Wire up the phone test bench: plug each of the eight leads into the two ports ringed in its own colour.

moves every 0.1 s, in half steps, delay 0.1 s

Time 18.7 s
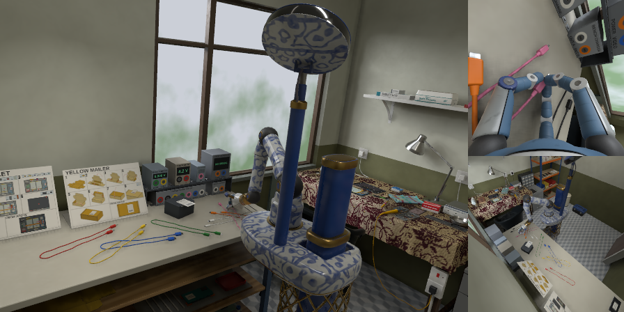C515 R513699721455550574561457567005t500487645i505502641m490507644e551587676

R500476500
R500480500
R500488500
hold
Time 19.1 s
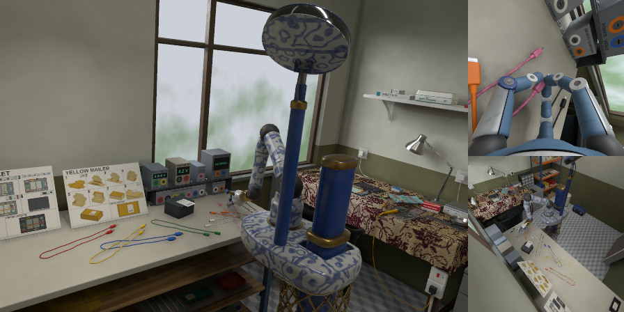C515 R513694721455550574561457567005t500486645i505502642m490507644e552582673

R500498500t499512494i496498498m511486491
hold
hold
hold
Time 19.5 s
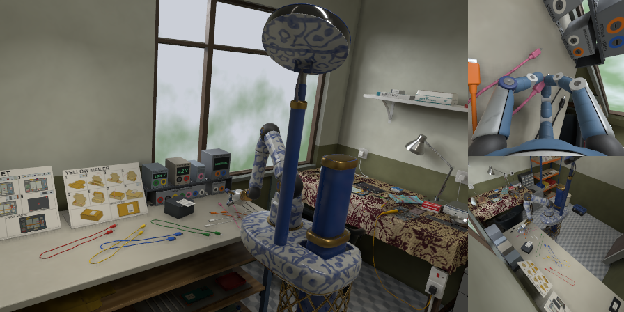C515 R513694721455550574561457567005t500486645i505502642m490506644e552582673

R487496499i497499498
R472490497499498499500
R453484496497494497500
R438480494496494499500t499513493i498499499m512486490
